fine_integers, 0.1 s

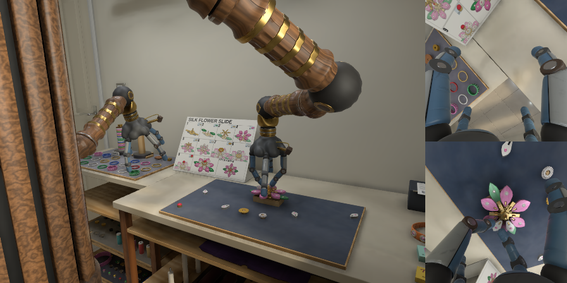R 679 -187 76, -1 0 -100, -31 95 0, 14, tips 0 -16 179, 131 0 168, 0 18 179, -131 0 169. L 582 354 144, 34 0 -94, 0 -100 0, 195, tips 0 110 179, 110 0 179, 0 -110 179, -110 0 179. Base. Camera -298 -603 470, 81 55 -21, 55 -83 -4
67891,-18673,7626,4871,-30974,39,1449,0,-1638,17862,13109,1,16840,32,1771,17850,-13087,0,16888,58229,35395,14416,-30929,17,-5437,19540,0,10975,17884,10970,1,17886,2,-10977,17883,-10980,4,17881,0,0,0

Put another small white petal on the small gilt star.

67885,-18639,7487,4809,-31025,33,0,0,-1370,17693,13075,1,16875,31,1398,17683,-13029,0,16940,58237,35385,14411,-30922,19,-5440,19540,0,10975,17884,10970,1,17886,2,-10977,17883,-10980,4,17881,-5,-1,-1
